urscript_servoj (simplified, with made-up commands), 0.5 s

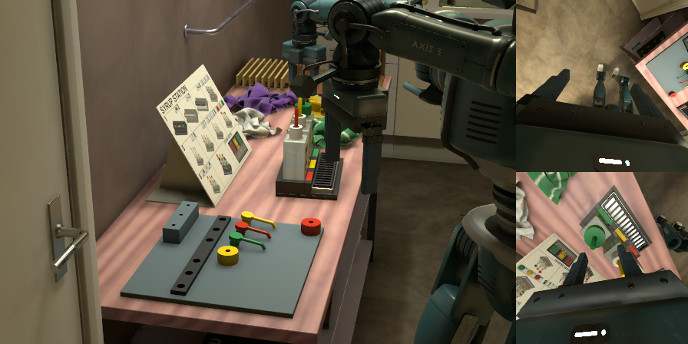R joints 79 110 -92 52 -79 83 89, 103 -792 230, 0 0 -100, -53 85 0, 54. L joints 126 44 -103 98 117 -98 53, 436 202 438, 0 0 -100, 0 -100 0, 110. Torso joints 462. Base. Camera 909 1178 884, -30 -87 -39, -95 33 0
right: servoj([1.3717, 1.9187, -1.6045, 0.9109, -1.3822, 1.4409, 1.5596])
right: rq_move(129)
left: servoj([2.1925, 0.7604, -1.7984, 1.7094, 2.0397, -1.7186, 0.9330])
left: rq_move(0)
set_torso([0.462])
set_base([0.000, 0.000, 0.0000])

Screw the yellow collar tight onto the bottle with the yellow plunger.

right: servoj([1.3492, 2.1042, -1.5171, 1.5352, -1.4547, 1.4399, 1.7173])
right: rq_move(120)
left: servoj([2.1934, 0.7599, -1.7978, 1.7082, 2.0404, -1.7197, 0.9327])
set_base([0.000, 0.000, 0.0003])
